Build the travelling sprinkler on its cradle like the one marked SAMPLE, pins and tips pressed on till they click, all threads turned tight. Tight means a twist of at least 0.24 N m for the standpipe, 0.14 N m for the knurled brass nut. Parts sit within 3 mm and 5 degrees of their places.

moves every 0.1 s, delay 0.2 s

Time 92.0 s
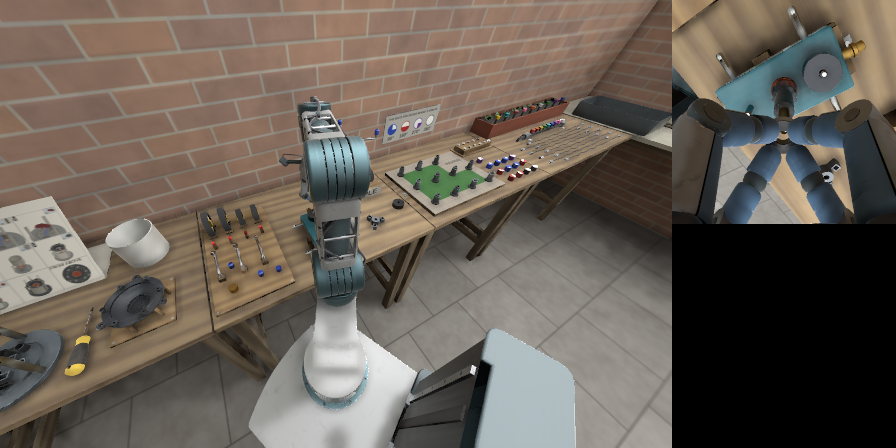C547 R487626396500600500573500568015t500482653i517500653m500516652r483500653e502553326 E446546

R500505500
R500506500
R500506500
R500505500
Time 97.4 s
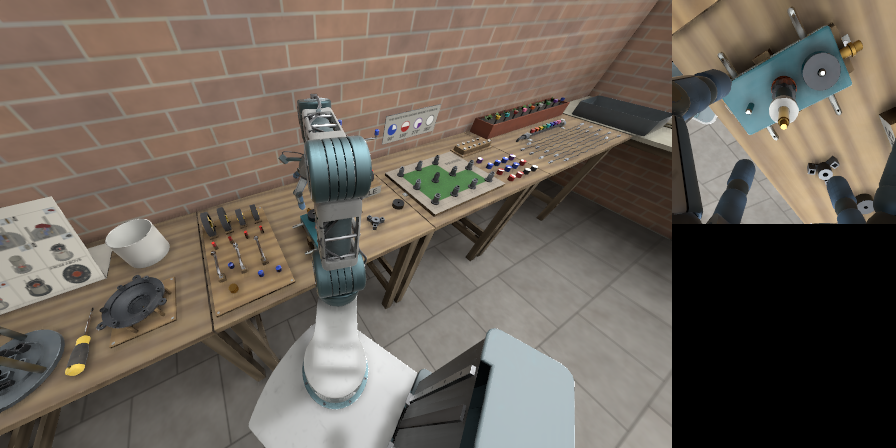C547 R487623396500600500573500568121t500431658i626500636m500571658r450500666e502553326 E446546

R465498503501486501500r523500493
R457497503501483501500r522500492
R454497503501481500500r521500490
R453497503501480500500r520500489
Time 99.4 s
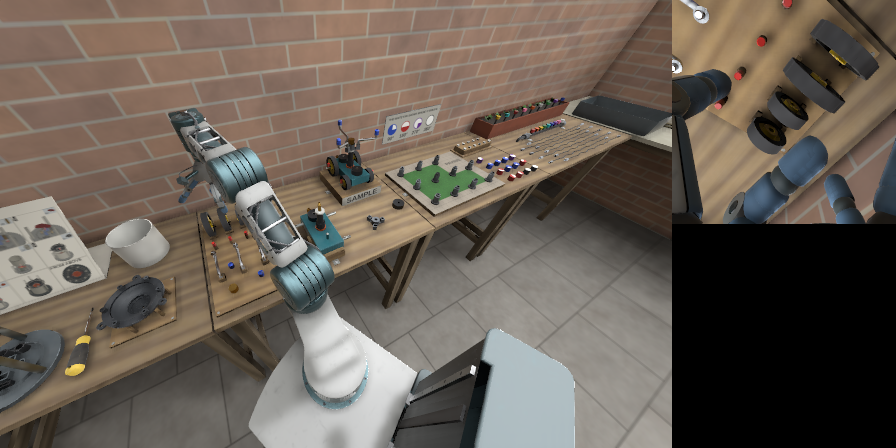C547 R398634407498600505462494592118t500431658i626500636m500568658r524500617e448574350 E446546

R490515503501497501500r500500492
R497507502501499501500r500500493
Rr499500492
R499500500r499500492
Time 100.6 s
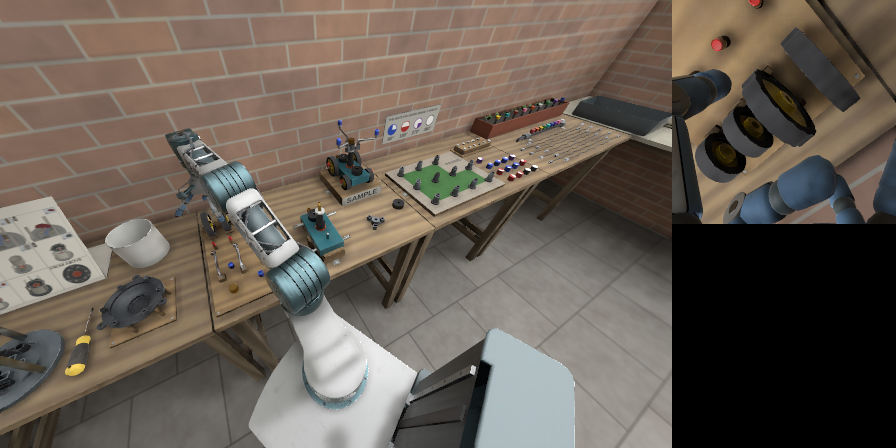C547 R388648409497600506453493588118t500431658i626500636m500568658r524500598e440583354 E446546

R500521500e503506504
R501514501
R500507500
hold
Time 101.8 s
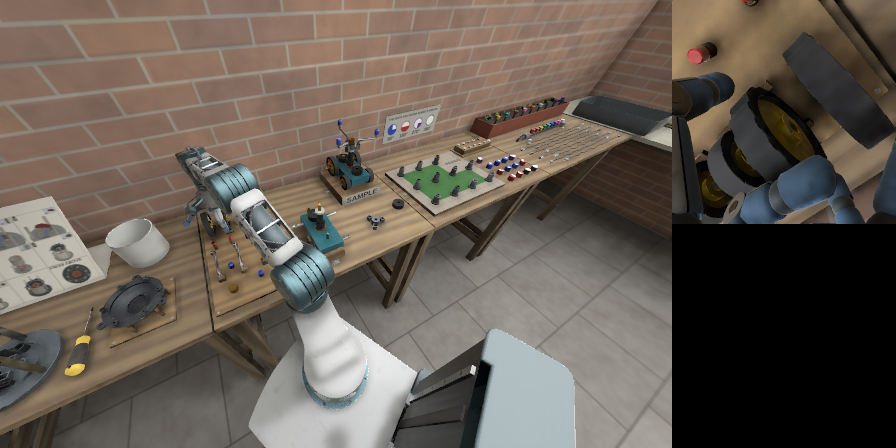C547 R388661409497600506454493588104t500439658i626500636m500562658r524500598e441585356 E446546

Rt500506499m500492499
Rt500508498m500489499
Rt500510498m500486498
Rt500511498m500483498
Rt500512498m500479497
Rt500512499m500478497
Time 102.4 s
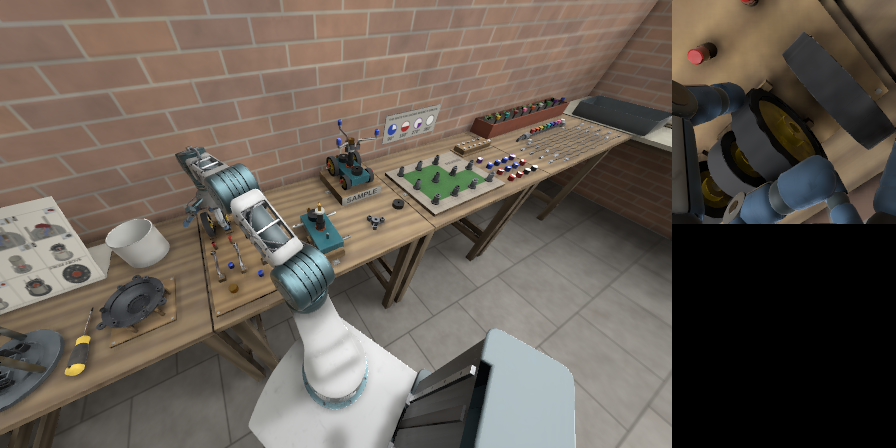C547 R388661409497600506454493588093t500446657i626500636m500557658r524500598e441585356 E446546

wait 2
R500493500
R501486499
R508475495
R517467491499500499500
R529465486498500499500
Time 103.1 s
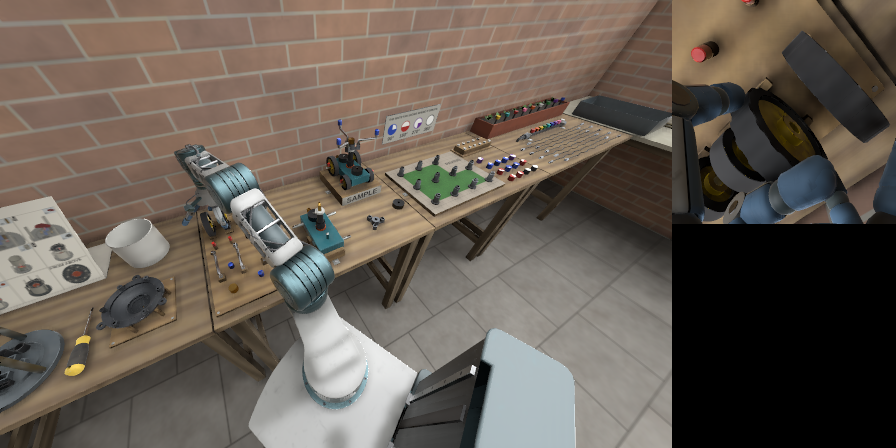C547 R388659409497600506454493588092t500445657i626500636m500556658r524500598e442584355 E446546

R538471483497501499500
R547483484
R552494487498501499500
R554502490498500499500
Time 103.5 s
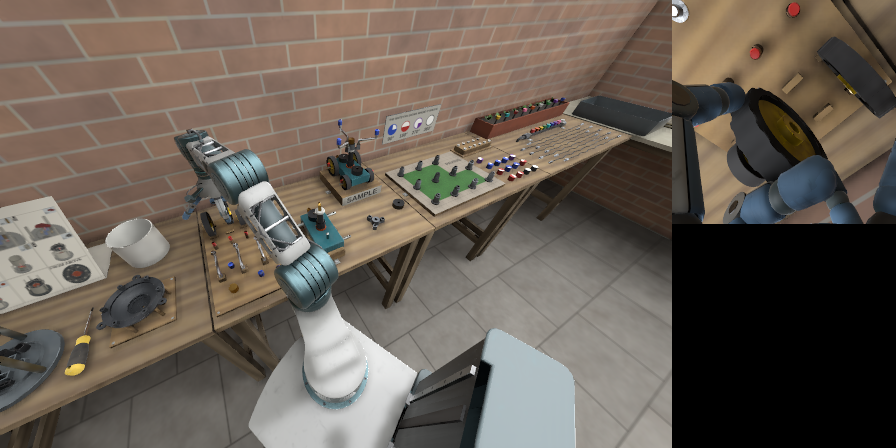C547 R399646404498600504454495589092t500445657i626500636m500556658r524500598e452572350 E446546

R554507493498500499500
R553510494498500499500
R552513495
R552516495499500499500e533493496
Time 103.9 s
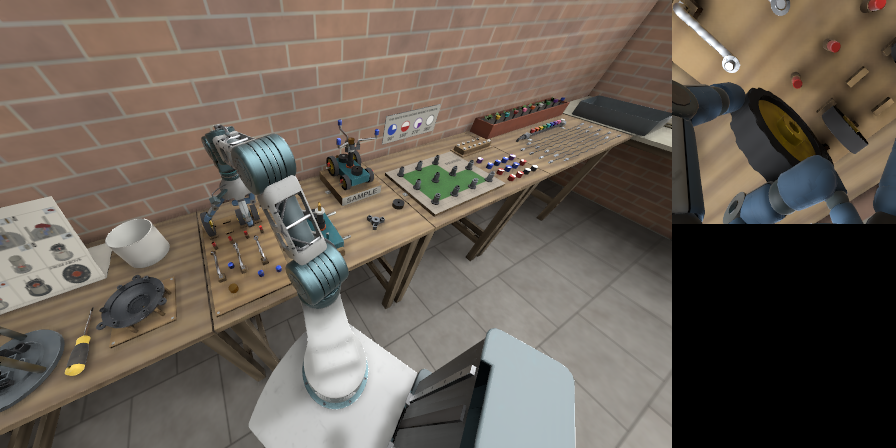C547 R422646399498600503454497589092t500445657i626500636m500556658r524500598e469562345 E446546

R550518495
R544522496499501499500
R535525496
R521522498499500499500
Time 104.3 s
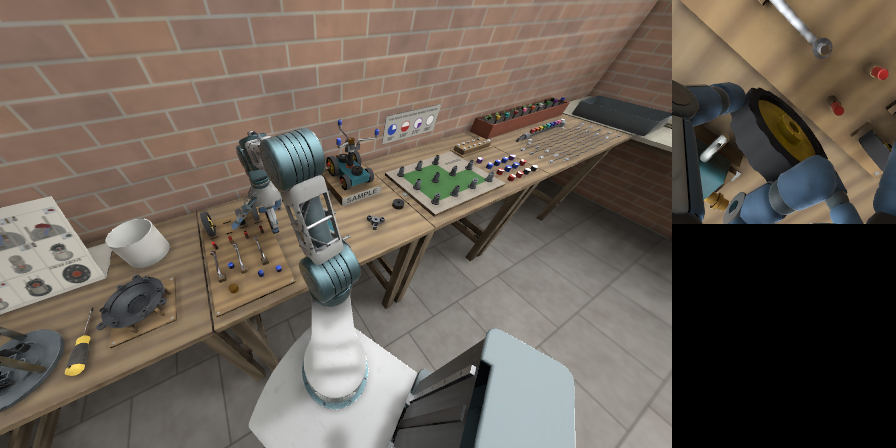C547 R444652397499600502454498589092t500445657i626500636m500556658r524500598e483558343 E446546

R510515499
R502507500
R500502500
hold
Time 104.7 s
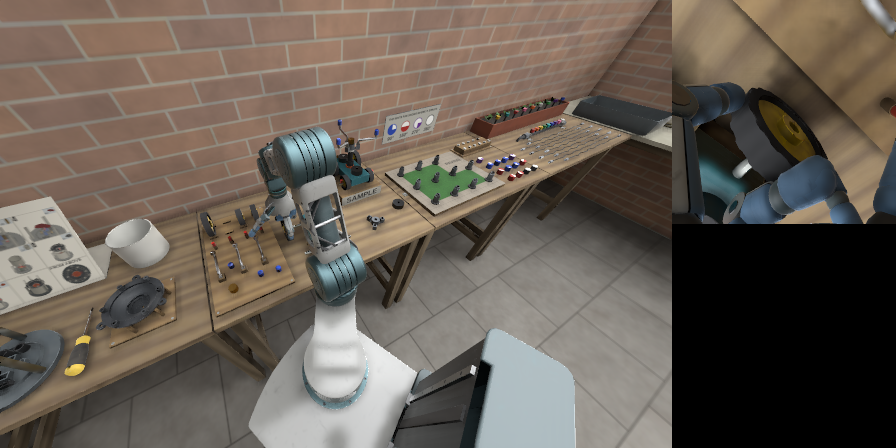C547 R454662396500600500454500589092t500445657i626500636m500556658r524500598e487559344 E446546

hold
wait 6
R503500502
R505500503
R506500503
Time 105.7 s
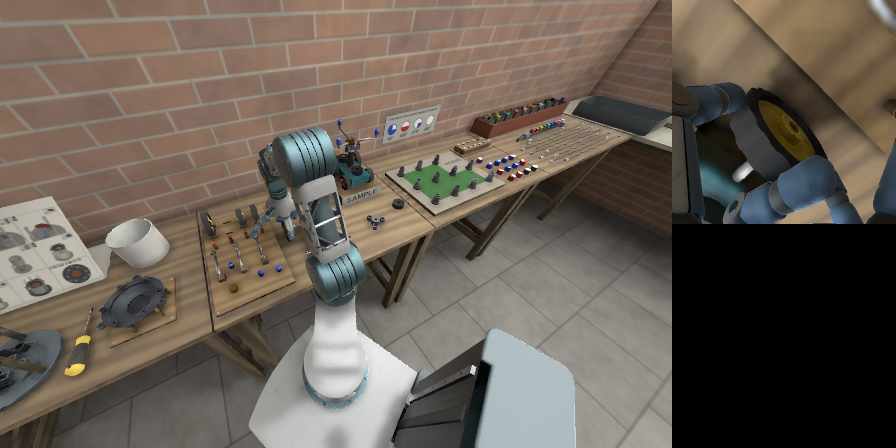C547 R454662396500600500455500589092t500445657i626500636m500556658r524500598e487559344 E446546

R505499502
R505499502
R505500503
R506500503
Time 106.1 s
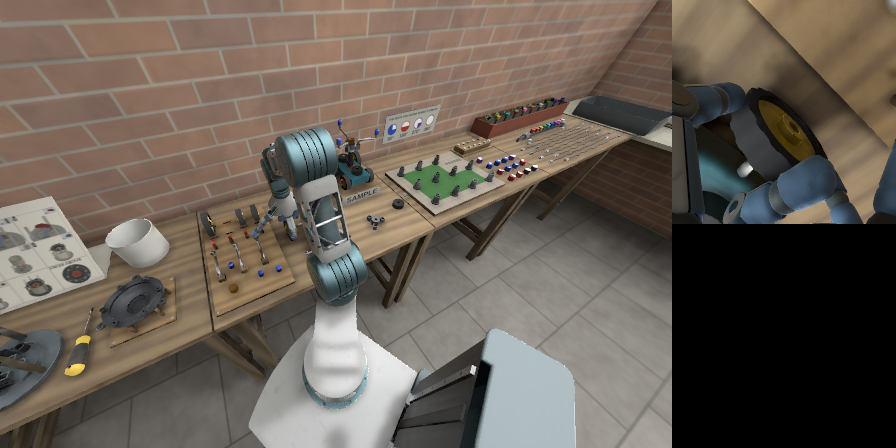C547 R456662397500600500454500589092t500445657i626500636m500556658r524500598e488559345 E446546

R505499502
R505500502
R505500503
R506500503
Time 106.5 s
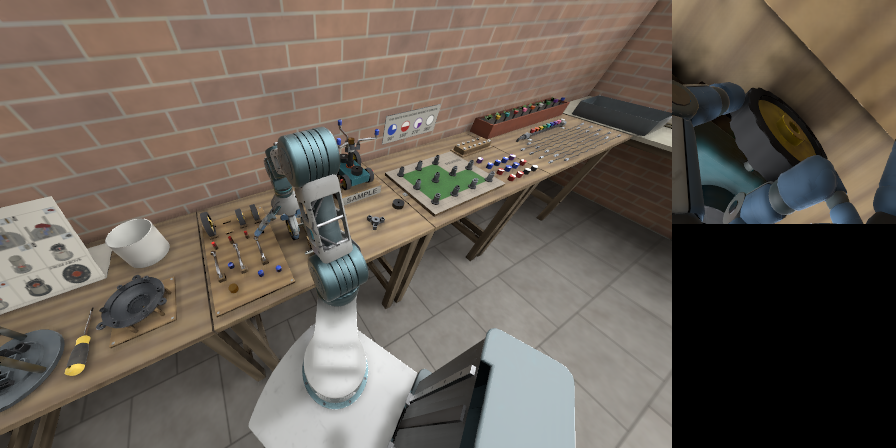C547 R458662398500600500454500589092t500445657i626500636m500556658r524500598e489559345 E446546

R506500503
R505500502
R505499502
R505499503
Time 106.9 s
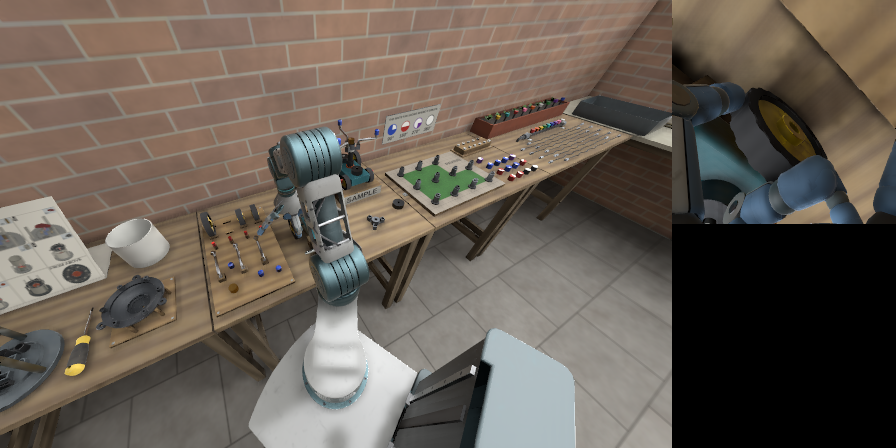C547 R461662400500600500454500589092t500445657i626500636m500556658r524500598e490559346 E446546

R505500503
R505500502
R505499502
R505500503
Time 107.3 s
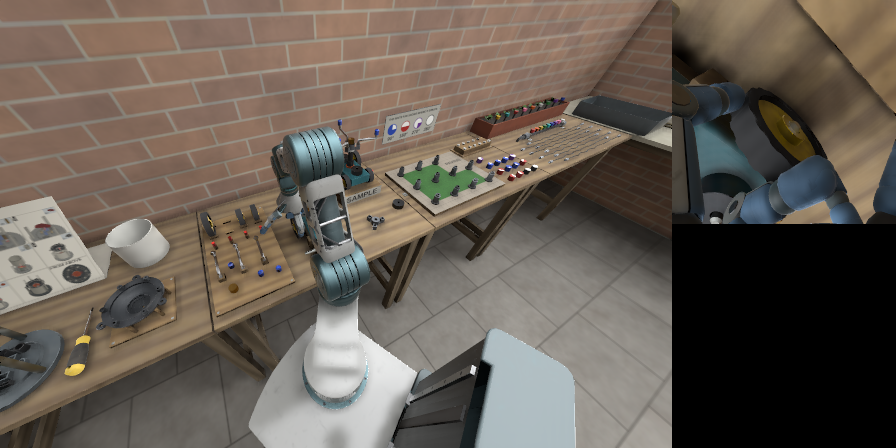C547 R463662401500600500455500589092t500445657i626500636m500556658r524500598e491559346 E446546

R505500503
R505499502
R504499502
R502500501
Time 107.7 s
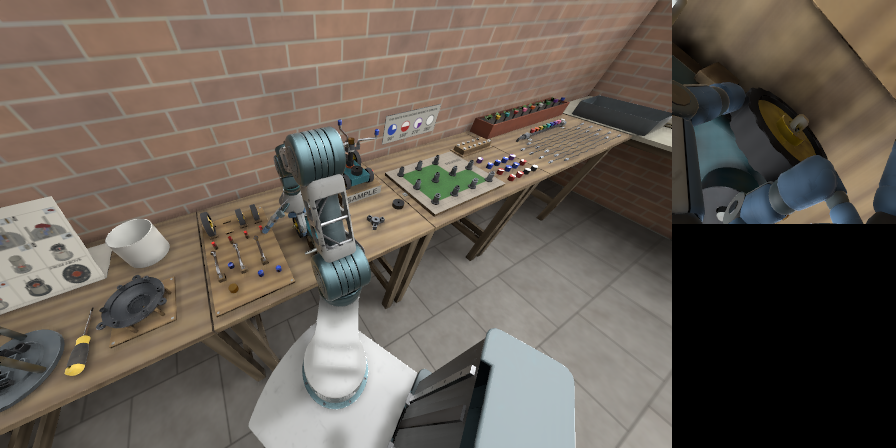C547 R465662402500600500454500589092t500445657i626500636m500556658r524500598e492559346 E446546

hold
hold
Rt500497500m500502500
Rt500479499m500517499
Rt500469497m500523498
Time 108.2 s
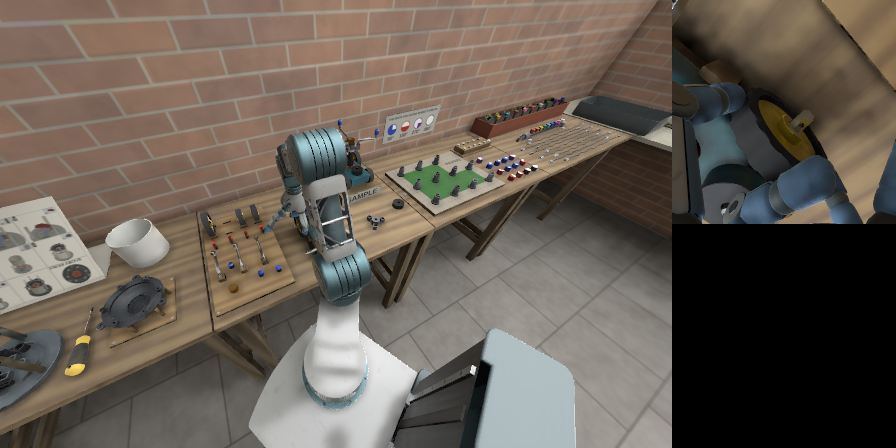C547 R466662402500600500455500589092t500445657i626500636m500556658r524500598e493559347 E446546

Rt500476497m500521498
Rt500499500m500504500
Rt500512502m500494501
Rt500513502
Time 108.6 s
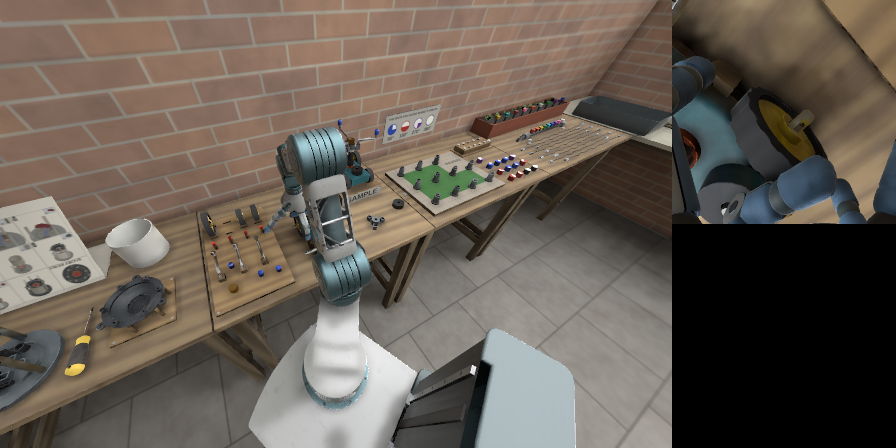C547 R466662402500600500455500589141t500417655i626500636m500577656r524500598e493559347 E446546

Rm500494501
Rt500503500m500497500
hold
hold
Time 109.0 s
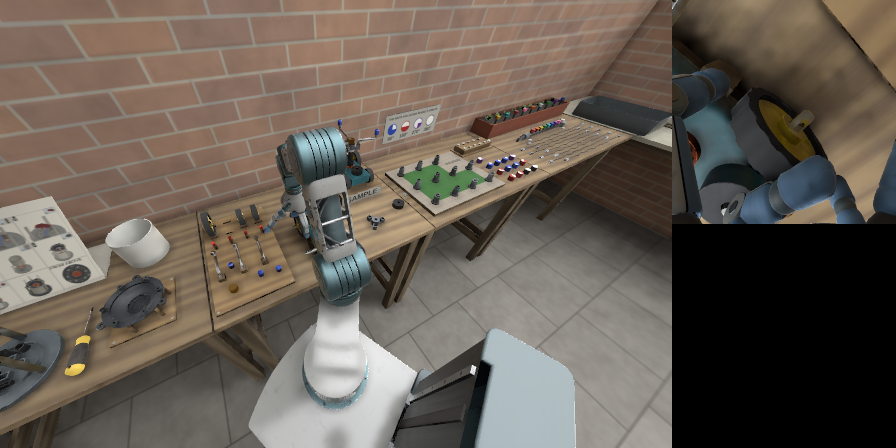C547 R466662402500600500455500589119t500431657i626500636m500569658r524500598e493559347 E446546

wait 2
R500494500
R499486500
R496476501
R490469503
R475470509
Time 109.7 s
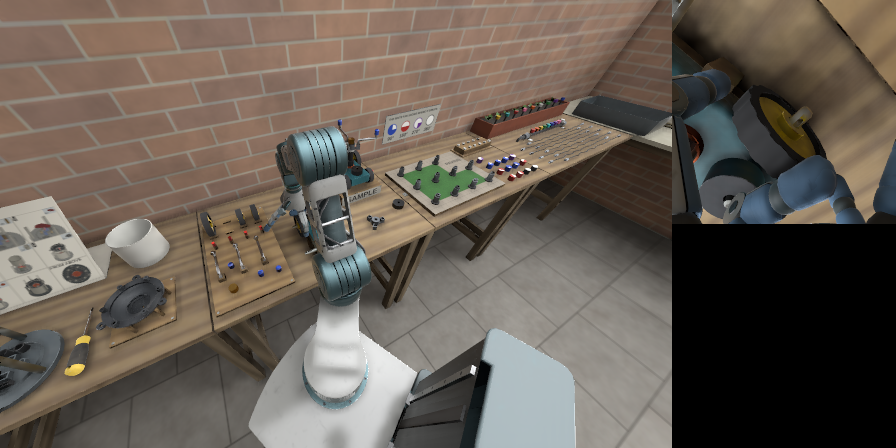C547 R466659402500600500454500589118t500431657i626500636m500568658r524500598e493559345 E446546

R461476515
R453484519
R451489520
R450493520
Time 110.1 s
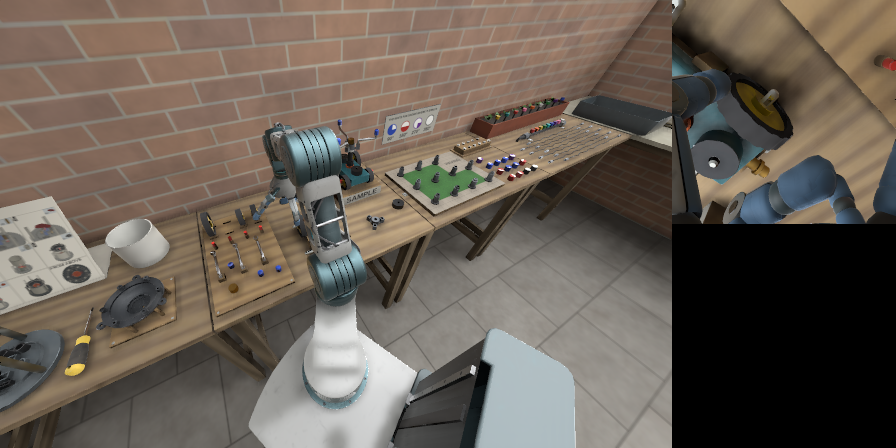C547 R456647406500600500454500589118t500431657i626500636m500568658r524500598e488559346 E446546

R449495520
R449497520
R450500520
R455508518
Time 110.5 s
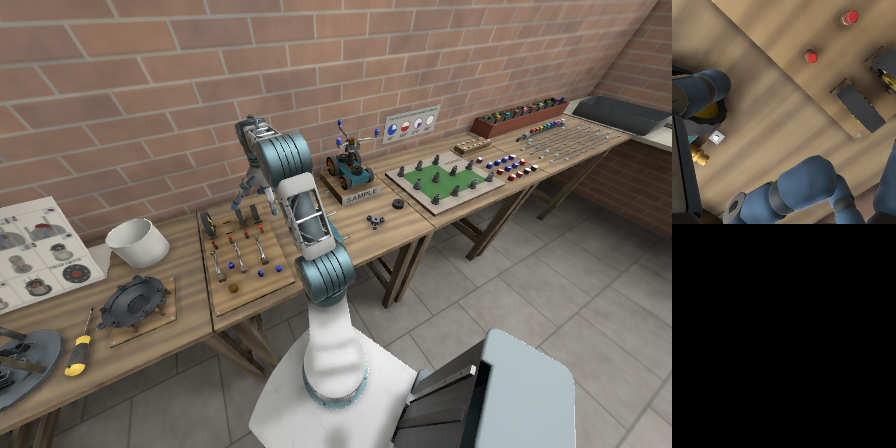C547 R435643414500600500455501589118t500431657i626500636m500568658r524500598e473566354 E446546

R462514516500499501500
R476515510
R489513505
R497507502
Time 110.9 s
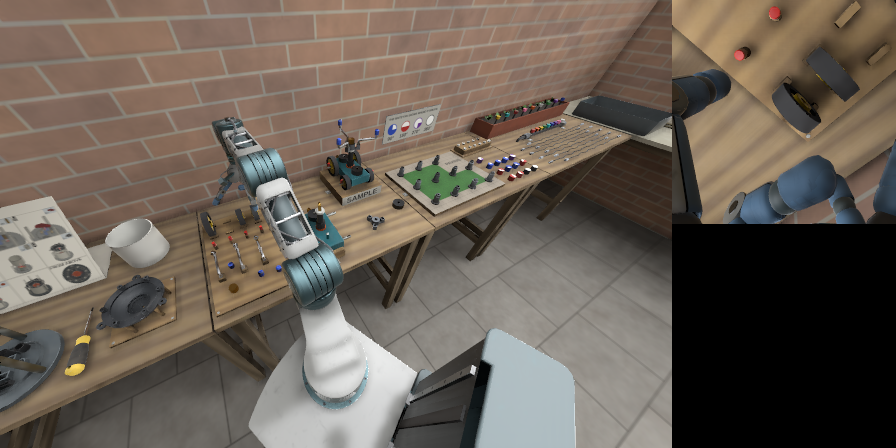C547 R416646422500600499454501589118t500431657i626500636m500568658r524500598e457580363 E446546

R499502501501500500500
R500500500
hold
hold
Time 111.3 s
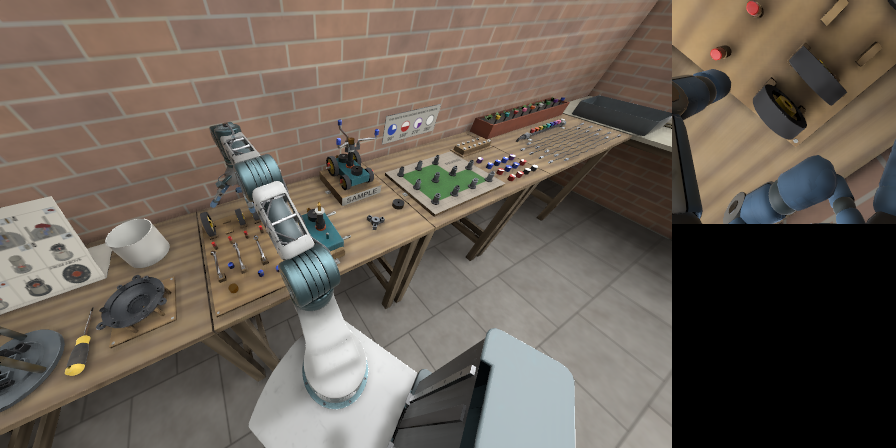C547 R413650423500600499454501589118t500431657i626500636m500568658r524500598e454584364 E446546

hold
hold
R500504500
R500510500
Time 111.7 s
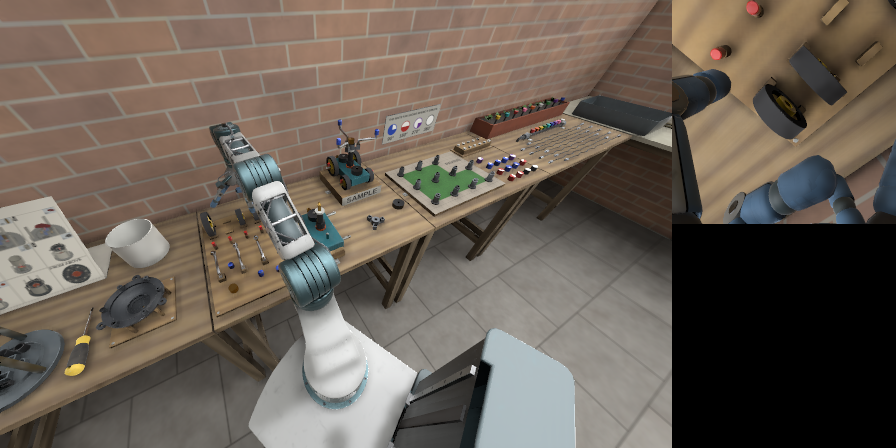C547 R413650423500600500454500589118t500431657i626500636m500568658r524500598e455583364 E446546

R500517500500499500500
R501523500
R501525501e504506504
R500524501
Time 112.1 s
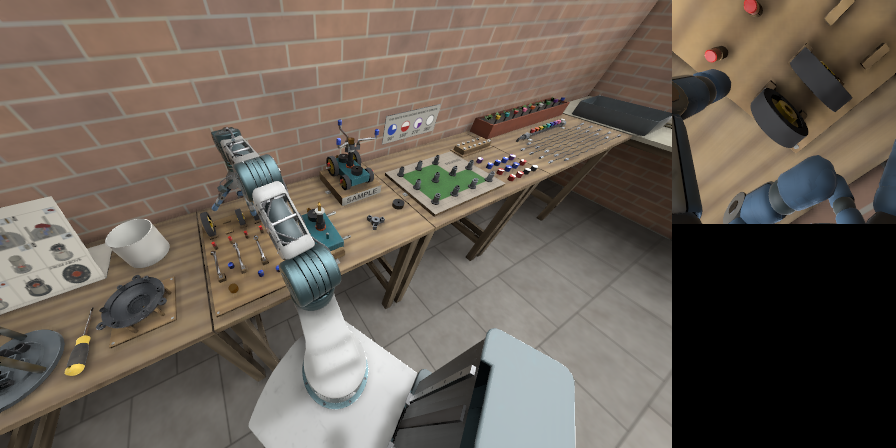C547 R413655423500600500453500588118t500431657i626500636m500568658r524500598e455584364 E446546

R500519500
R499513499
hold
R501502500
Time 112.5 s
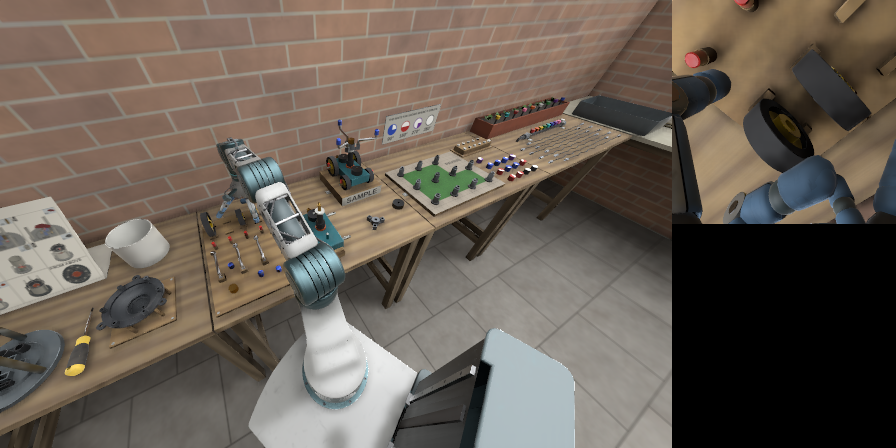C547 R413664423500600500453500588118t500431657i626500636m500568658r524500598e455587366 E446546

hold
hold
Rt500513500m500489500
Rt500530500m500479500
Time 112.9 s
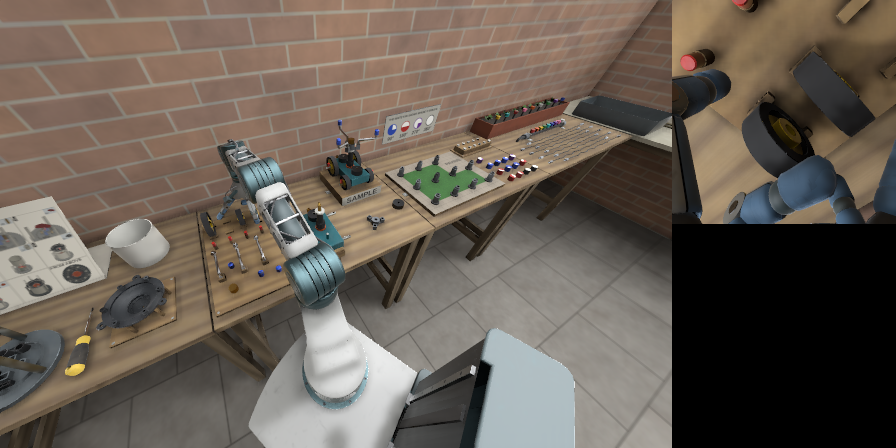C547 R413665423500600500453500588118t500431657i626500636m500568658r524500598e455587366 E446546

Rm500480500
Rm500482500
Rm500486500
Rt500503500m500491500
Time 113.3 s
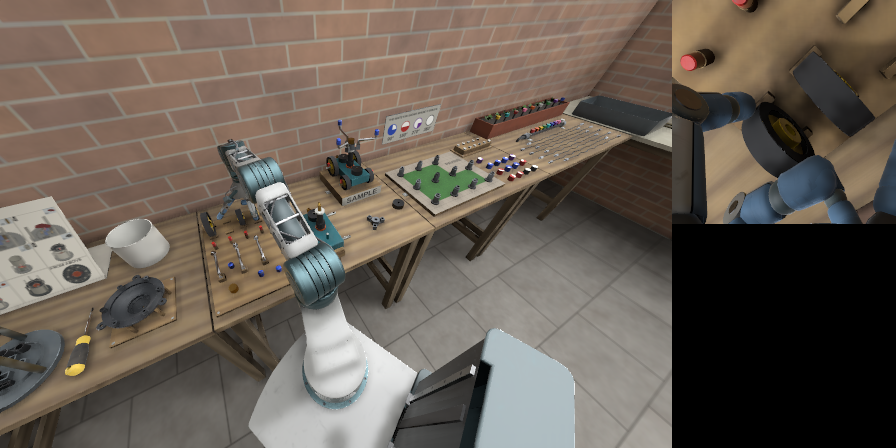C547 R413665423500600500453500588073t500458657i626500636m500550658r524500598e455587366 E446546

Rt500504500m500494500
Rt500506500m500492499
Rt500507500m500489498
Rt500508498m500486496
Rm500483495
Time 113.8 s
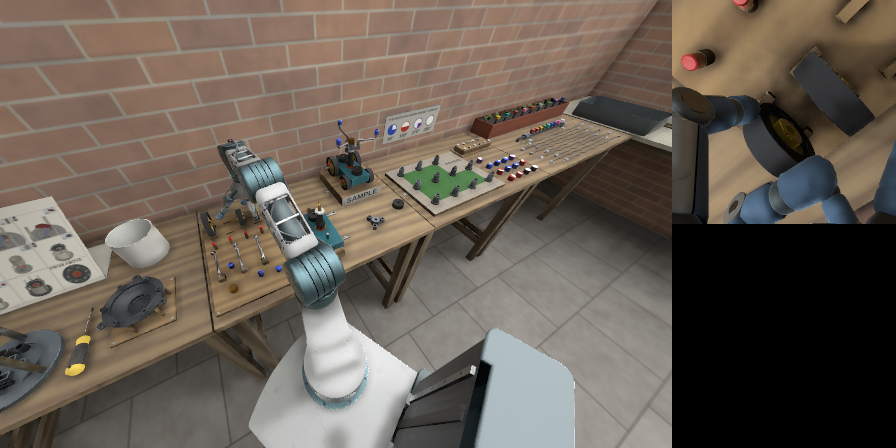C547 R413665423500600500453500588063t500460658i626500636m500542658r524500598e455587366 E446546

Rt500509495m500482494
Rt500510495m500481494
hold
R500497500
R500491500
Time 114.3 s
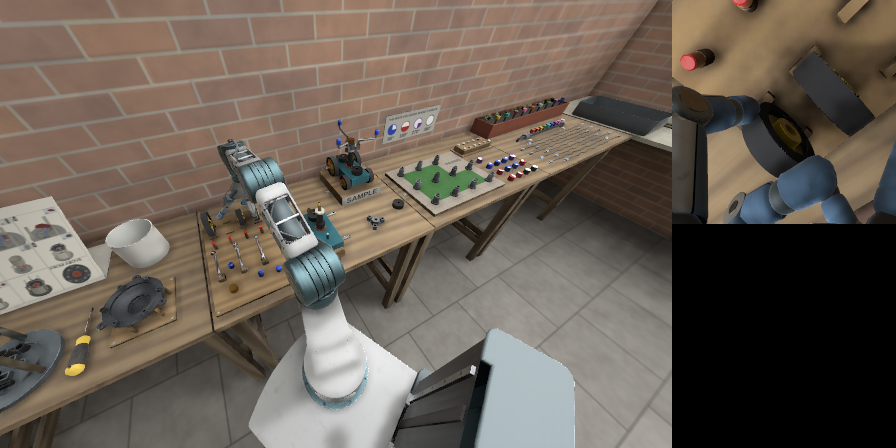C547 R413665423500600500453500588062t500460657i626500636m500541658r524500598e455587366 E446546

R503483496
R509475489
R518474480
R527480470501500500500
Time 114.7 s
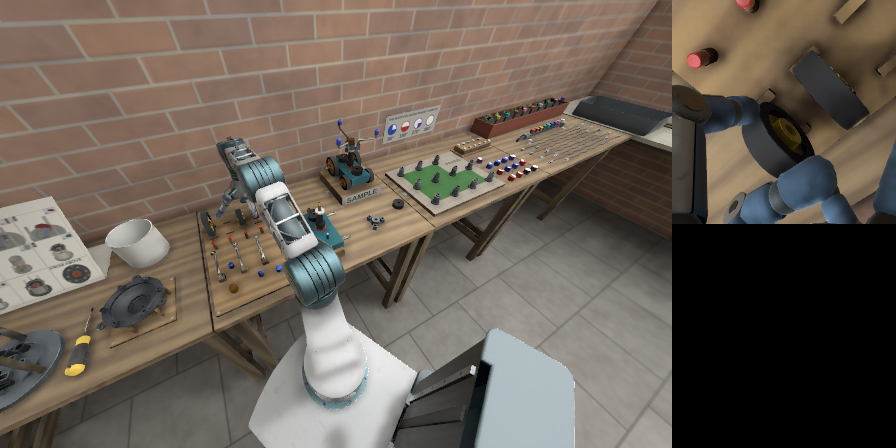C547 R414662422500600500453500588062t500460657i626500636m500541658r524500598e456585365 E446546

R532488463
R534493460500500501500
R534497460
R535499460500500500500
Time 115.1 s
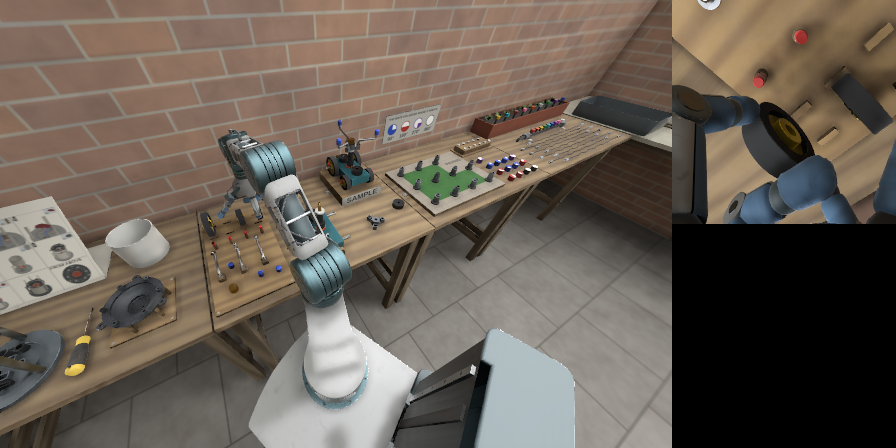C547 R424653411500600502453498588062t500460656i626500636m500541658r524500598e467569355 E446546

R535501460
R535502460500501500500
R535504461e536488472
R535506462500500500500
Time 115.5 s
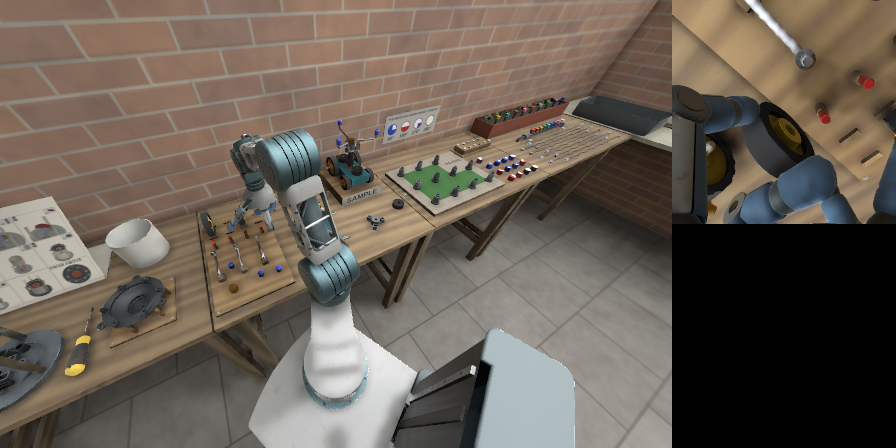C547 R439653394499600503453497588062t500460656i626500636m500541658r524500598e482558341 E446546

R537508463501500501500
R536512465502501501500
R534517469502501501500
R530521475502501501500e527499487
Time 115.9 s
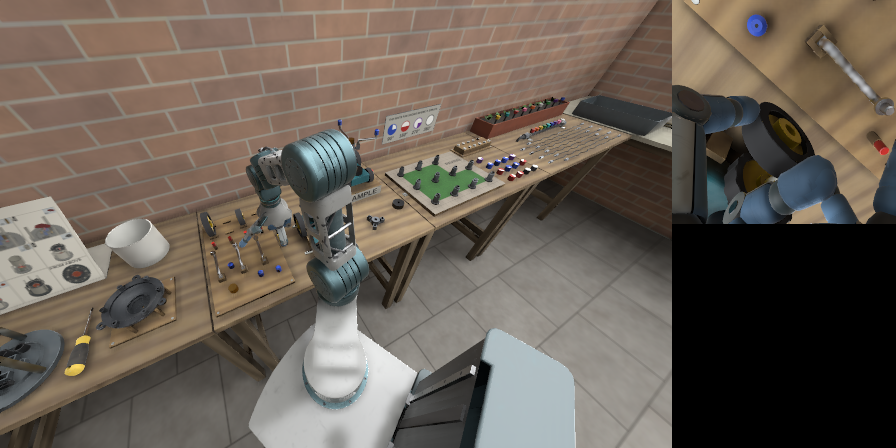C547 R454655378497600505454494589062t500460656i626500636m500541658r524500598e497554328 E446546

R523520483502500501500e521500496
R514516490e509500502
R505510496e501500503
R500504499
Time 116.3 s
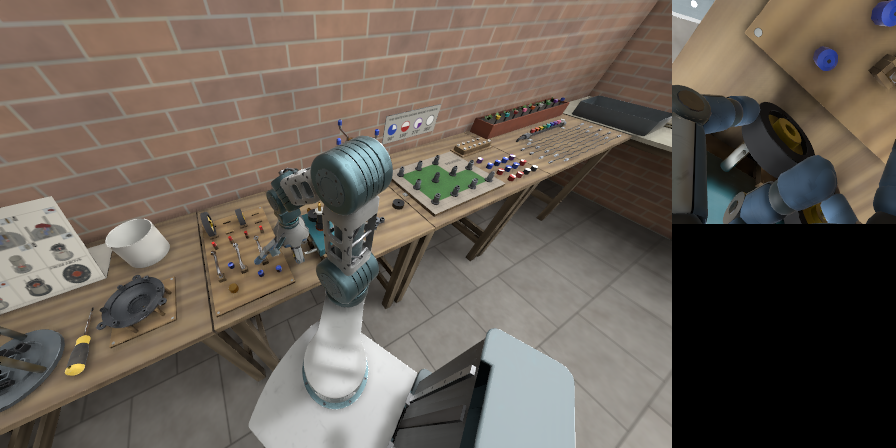C547 R466663367495599509455489589062t500460656i626500636m500541658r524500598e509553322 E446546

hold
hold
R501500500
R503500501501500498500
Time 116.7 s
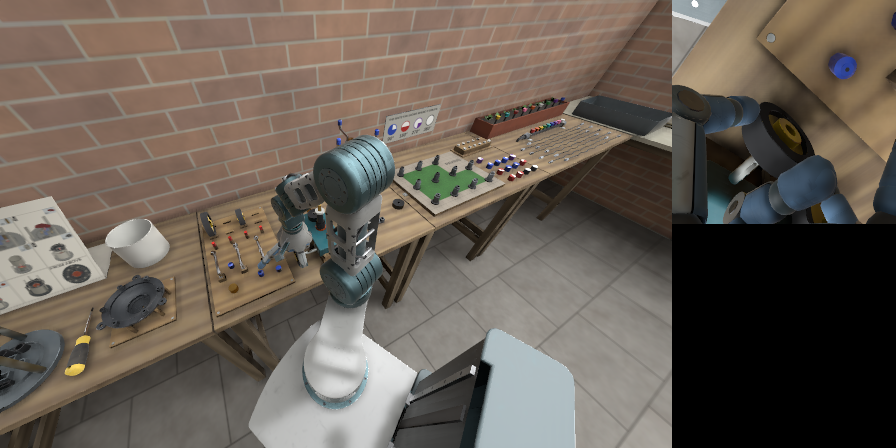C547 R468666366495599509455490589062t500460656i626500636m500541658r524500598e509553322 E446546

R505499502
R505499502e504500502
R505500502e506501503
R505500502
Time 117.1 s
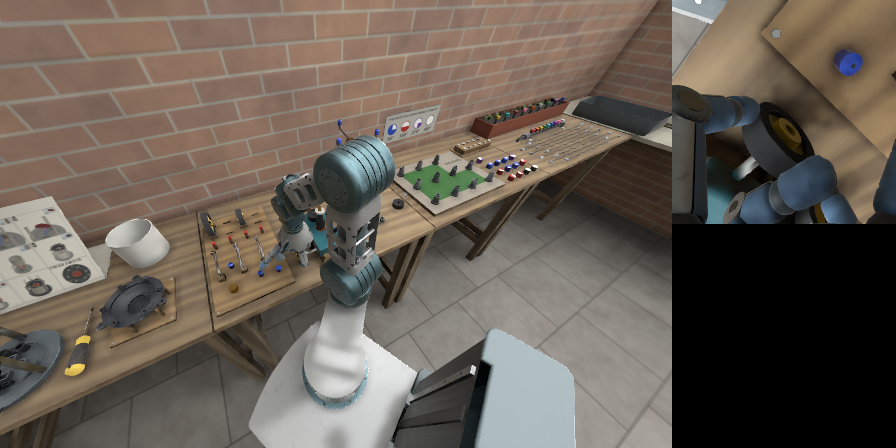C547 R469666367497599510455490589062t500460656i626500636m500541658r524500598e509553322 E446546

R504500502
R505500502
R506500503
R505500502e505501502
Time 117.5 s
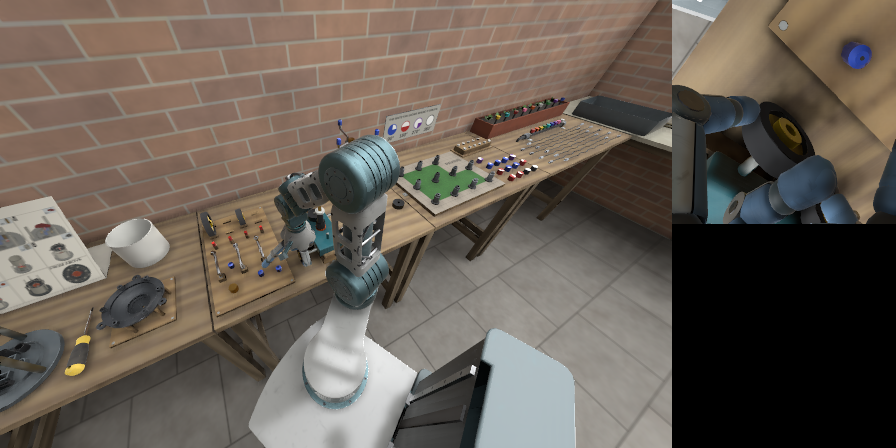C547 R471666368497599510455490589062t500460656i626500636m500541658r524500598e511553323 E446546

R505500502e506501502
R505499502e504501501
R505499502e504500500
R505500502e504501500
